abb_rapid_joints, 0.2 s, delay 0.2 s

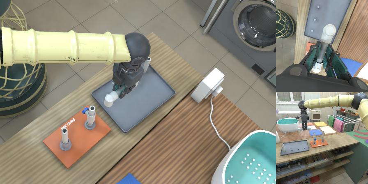R joints 127 34 53 84 -58 -80 -30, 839 -220 233, 0 0 -100, 93 -37 0, 19. Torso joints 550. Camera 922 -694 1103, -3 49 -87, 90 40 19
MoveAbsJ [126.8,33.8,52.6,84.4,-58.3,-79.8,-30.4], vmax, fine, tool0;
g_MoveTo 18.7;
Set_torso [549.8];

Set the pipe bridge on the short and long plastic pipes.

MoveAbsJ [132.1,42.7,50.5,90.8,-60.5,-82.8,-33.6], vmax, fine, tool0;
g_MoveTo 0.0;
Set_torso [550.9];
